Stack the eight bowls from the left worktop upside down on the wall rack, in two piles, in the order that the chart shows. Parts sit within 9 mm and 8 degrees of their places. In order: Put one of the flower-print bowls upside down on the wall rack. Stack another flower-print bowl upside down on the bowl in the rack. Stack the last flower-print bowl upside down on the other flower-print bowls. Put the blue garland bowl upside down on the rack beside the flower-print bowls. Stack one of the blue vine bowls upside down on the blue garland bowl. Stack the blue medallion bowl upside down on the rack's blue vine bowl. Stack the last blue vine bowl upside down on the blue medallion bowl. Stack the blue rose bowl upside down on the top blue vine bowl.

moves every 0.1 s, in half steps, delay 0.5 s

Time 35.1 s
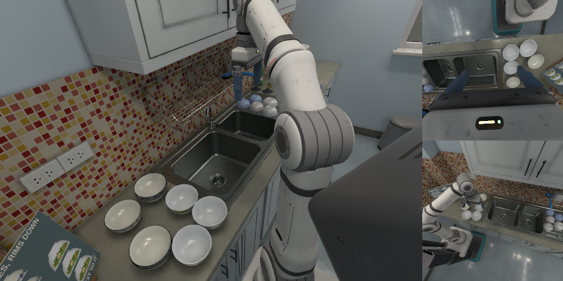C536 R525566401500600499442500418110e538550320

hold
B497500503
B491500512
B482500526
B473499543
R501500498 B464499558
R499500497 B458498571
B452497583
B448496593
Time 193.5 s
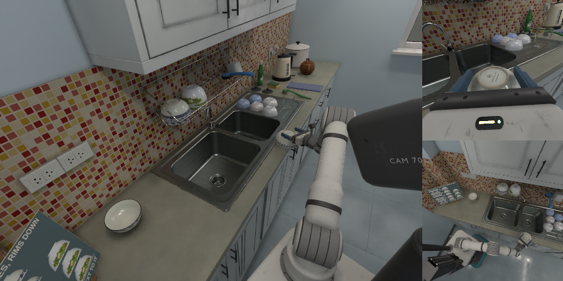C536 R604685512455516588589502545095e604603408

hold
hold
hold
R500498500
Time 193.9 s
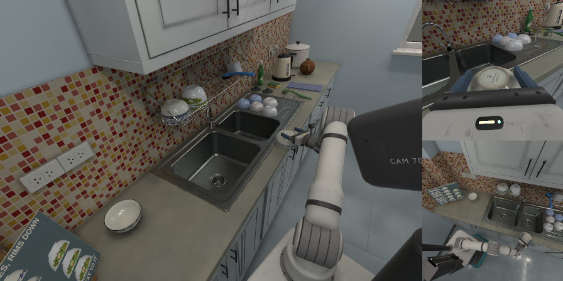C536 R604685513455516588589502545086e604603408

R500492500
R497484501
R493472501
R488466502
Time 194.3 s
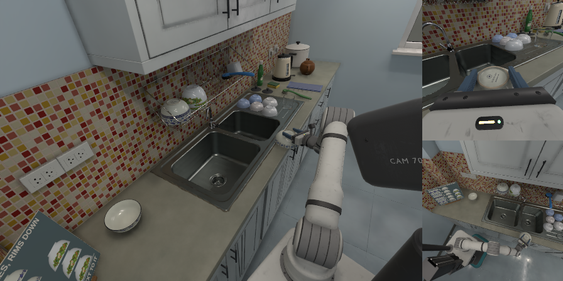C536 R604685513455516588589503545070e604603408

R488468502
R490476502
R495486502
hold
hold
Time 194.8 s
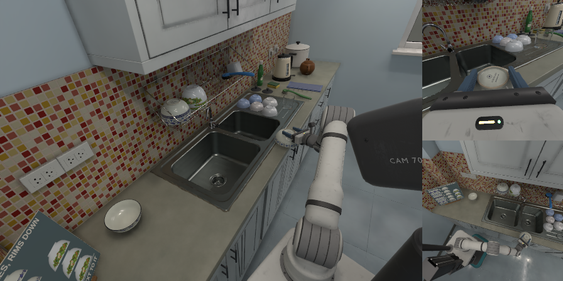C536 R603681513455516588589502545070e603600407

R490482498
R477462497500498500500
R459440494500496500500
R446428490500494500500
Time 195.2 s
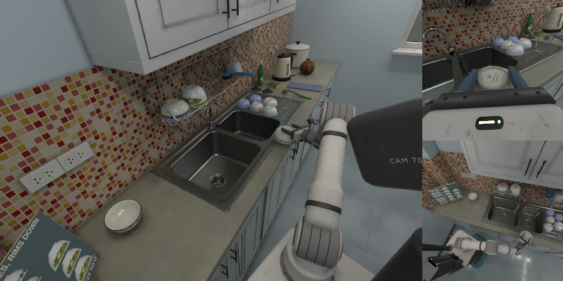C536 R601678513455517588589502545070e601597406

R426416486500490500500
R408410481499486502500
R398408478499484502500
R396412478500484500500
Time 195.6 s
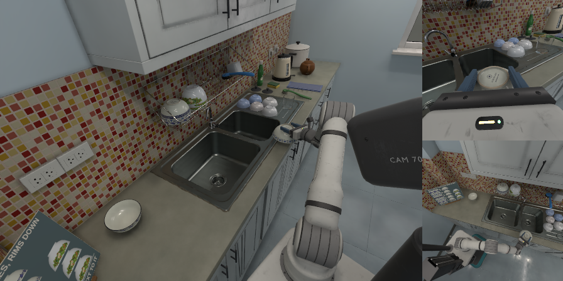C536 R598673513454517587589502546070e598592404

R395414477498484499500
R393414476498486499500
R394416474498486499500
R394416474500488500500
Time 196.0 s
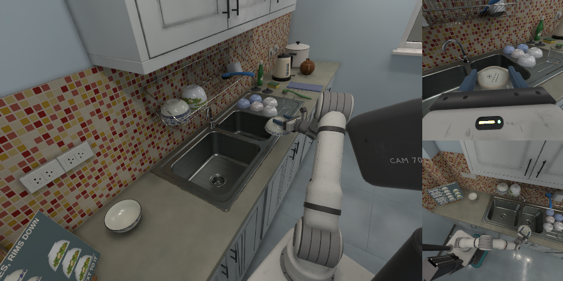C536 R582655510448517583585503553070e588579396

R395416475500488500500
R394416474500488500500
R394420474500488500500
R393422472500488500500
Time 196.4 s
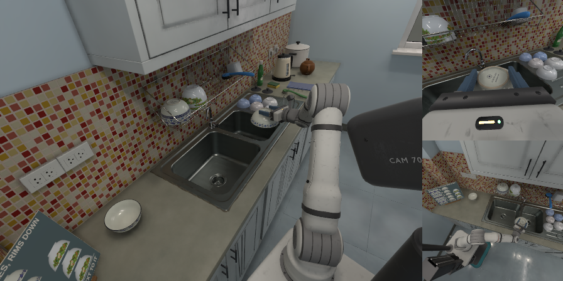C536 R559637505439518577579503561070e577568386

R390426468500488500500
R386428467502486501500
R382436465503484499500
R382442465503484499500
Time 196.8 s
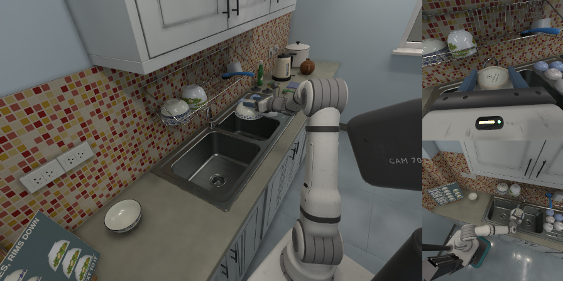C536 R536620500433519572573504568070e568561376

R379450464501482498500
R374456464501480498500
R372464469501480498500
R371470476501480498500
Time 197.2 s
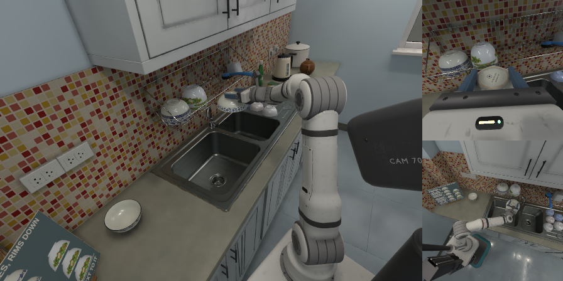C536 R512605493427519565567503574070e561558368

R373478492501482498500
R379486509503486499500
R392498528
R409510540
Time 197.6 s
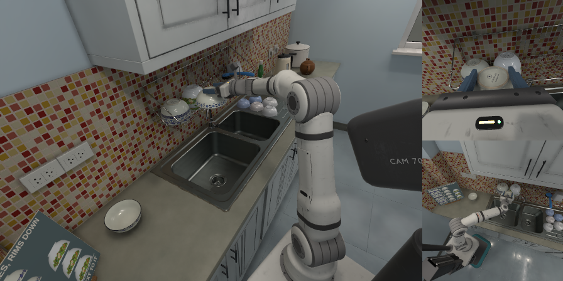C536 R486595486419520555556501583070e555558367

R433530539
R456548531
R478554517
R495552507
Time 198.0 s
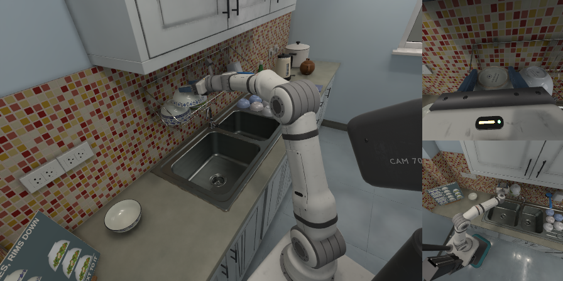C536 R459591485413521545546500589070e545564375

R502544501
R502532501
R502516501500498500500
R501504498
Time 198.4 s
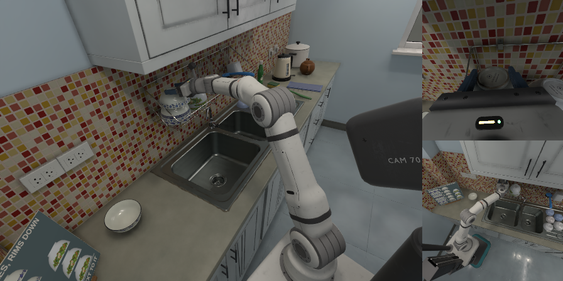C536 R446598492413521545546500589070e538571383

R503498499
hold
hold
hold
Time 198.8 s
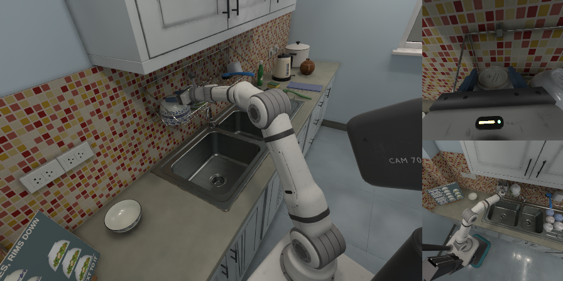C536 R445607493413521545546500589070e537572385

hold
hold
hold
R501498498500500500519
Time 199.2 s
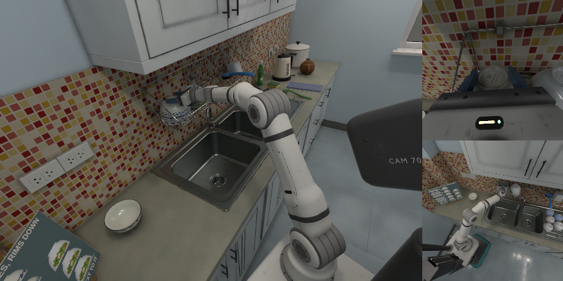C536 R446607493413521545546500589070e537572385

hold
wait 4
R509496495
R524492489
R540484472505496498500
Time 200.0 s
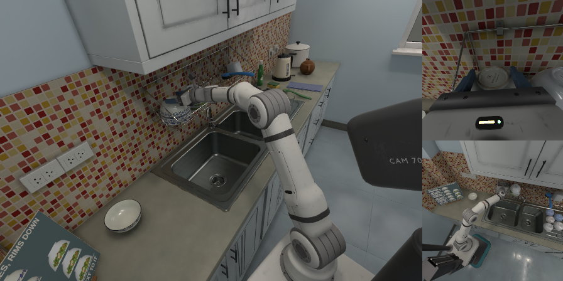C536 R446607492413521545546500589088e537572385

R550478449516488494500
R538480431528478490500
R517490425540468487500
R495500424549462488460
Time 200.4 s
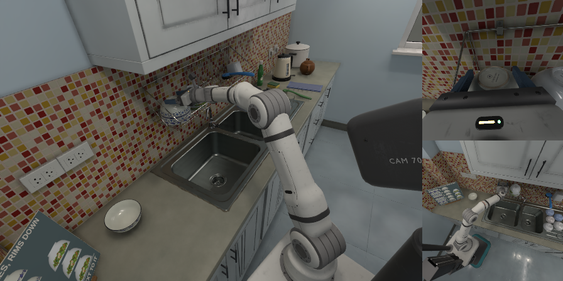C536 R447607492413521545546500589089e538571384

R484504426552460490460
R479504426555462493460
R479504428556464496460
R480506430555464497460
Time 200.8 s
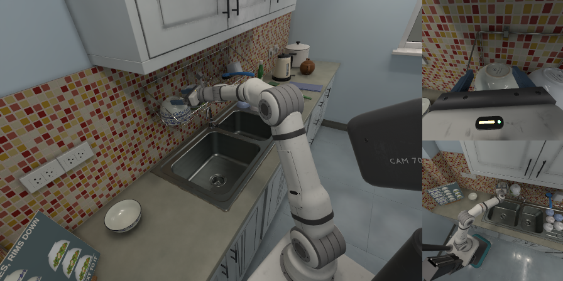C536 R455603481409519538535484592089e545564376

R480508430556464500460
R479512432558466503468
R479514432557466505500
R479518432556466506500
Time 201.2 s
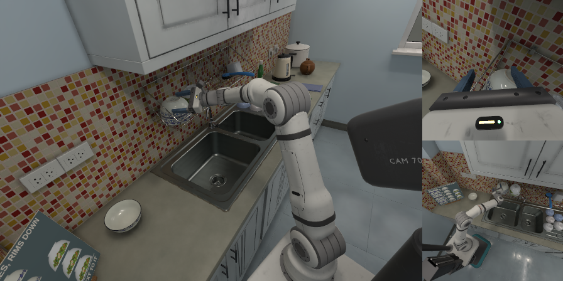C536 R452603465403514518508448585073e545563374

R479522432557468509500
R478526434557468509500
R476528433558468512500
R476536433558468512500
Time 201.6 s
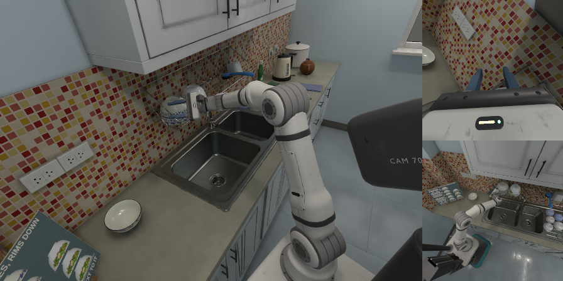C536 R448605450401510498491417556037e543563374

R474542433555468513500
R473546432555468513500
R472550434555468513500
R472554434557468514500
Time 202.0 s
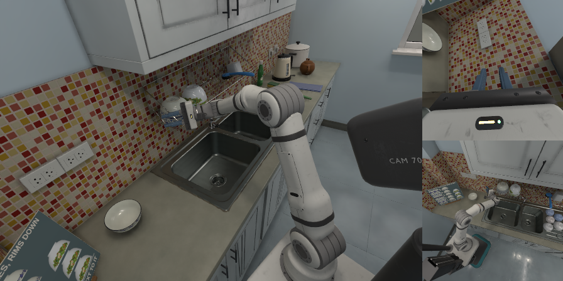C536 R443610436403509478488402514028e540565375

R472556434557468514500
R474558434555466513500
R475560437555466513500
R476560440555468515500
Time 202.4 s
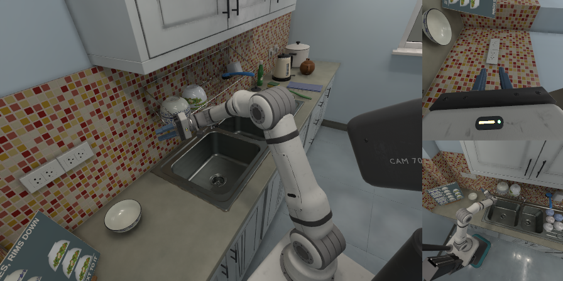C536 R438619422409512460499404472028e534567376

R476558440557468515500
R479556443557468515500
R479552448555466515500
R480552450554466516500
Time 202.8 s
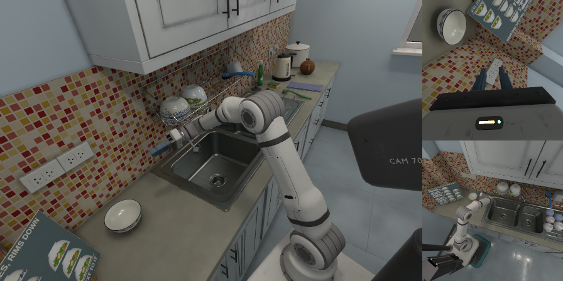C536 R432632408419523446520424438028e528570376

R480550455554466516500
R481550457554466516500
R480550461553466518500
R477554462551466517500
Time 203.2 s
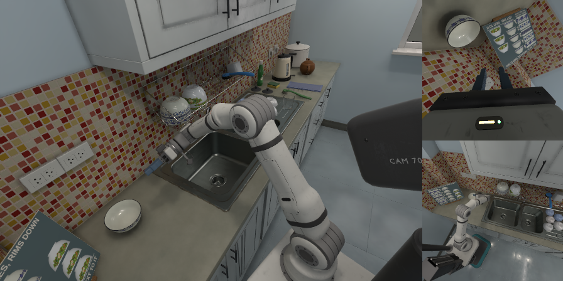C536 R427644395429538440544457421028e522571373

R477556466548468516500
R475556472540472513500
R473558477532478511500
R475554483521484507500
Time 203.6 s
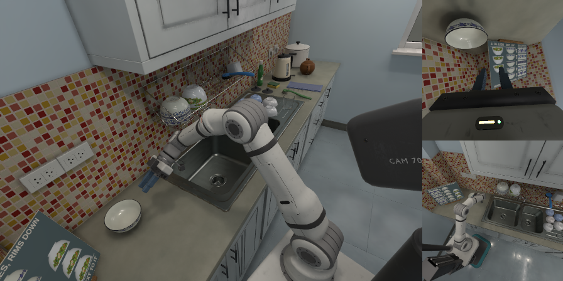C536 R423655386439553441567496426028e517572369

R482546490512492503500
R489528495
R496512498502500501500
hold
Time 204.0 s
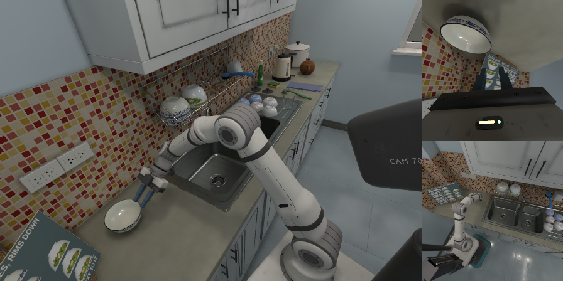C536 R417667379445565447581525446028e511575366

hold
R500500500
hold
hold
